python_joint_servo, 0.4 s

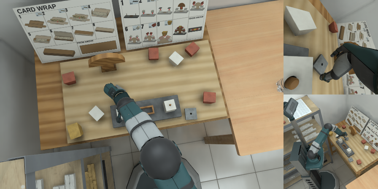R joints -51 58 94 -14 -33, 465 491 57, 36 -8 -93, 23 97 0, 50, tips 15 3 124, 15 91 125, 6 44 75. Torso joints 738. Base. Camera 270 297 1087, 21 7 -98, 35 -94 1
arm.servo_j([-0.890, 1.005, 1.645, -0.241, -0.578])
arm.gripper.move(0.050)
arm.move_thumb(0.015, 0.003, 0.124)
arm.move_index(0.015, 0.091, 0.125)
arm.move_middle(0.006, 0.044, 0.075)
torso.move(0.738)
base.move(0.000, 0.000, 0.000)

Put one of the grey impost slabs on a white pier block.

arm.servo_j([-0.891, 1.007, 1.645, -0.247, -0.575])
arm.gripper.move(0.045)
arm.move_thumb(0.015, 0.009, 0.124)
arm.move_index(0.015, 0.086, 0.125)
arm.move_middle(0.006, 0.043, 0.075)
